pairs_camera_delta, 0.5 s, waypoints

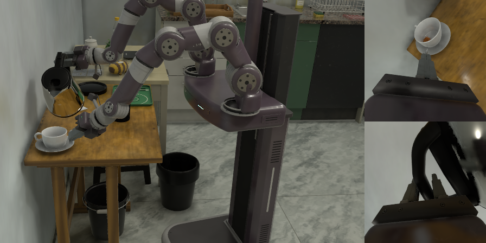R -491 -246 1703, -98 7 16, -6 72 -69, 34. L -383 50 1490, -76 42 50, 63 30 72, 0. Base. Camera 1512, 4 -91 -41

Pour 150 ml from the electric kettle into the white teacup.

R: position x=-2 y=+5 z=-10 rotation rx=-0.7 ry=-0.1 rz=-0.5 grip=-34 | L: position x=+1 y=+0 z=+0 | base forward=+0 left=+0 turn_left=+0.0
